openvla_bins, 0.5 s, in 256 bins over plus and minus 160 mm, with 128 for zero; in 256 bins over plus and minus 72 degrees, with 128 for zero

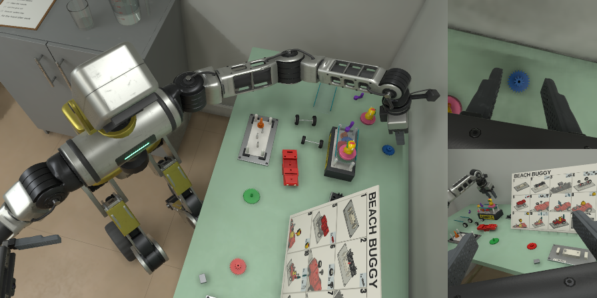R -305 218 632, 98 -14 15, 20 81 -55, 110. L 512 -45 1038, 42 56 71, -25 83 -50, 46. Base. Camera 961, -1 -52 -85

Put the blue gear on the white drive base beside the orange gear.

128 128 128 128 128 128 255 128 143 152 128 128 128 106 128 128 128
